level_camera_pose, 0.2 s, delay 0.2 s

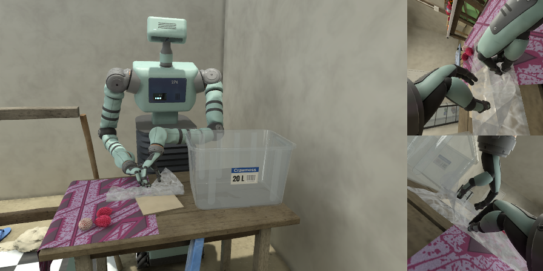R -242 494 1051, 43 76 -49, 29 -63 -72, 0, tips 11 36 105, 14 45 106, 5 38 53. L -193 455 1026, 31 92 -24, 54 4 84, 52, tips 13 -7 104, 17 -72 105, 3 -72 105. Camera 1109, 0 24 97, 100 -2 0
R440623513543576451529437428000t500500500i500500500m500500500 L452614506531592476554504584052t500500500i500500500m500500500

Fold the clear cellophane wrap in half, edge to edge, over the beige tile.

R440624513543576451529437428000t503515495i503485494 L452620503536589471554505584052i500501500
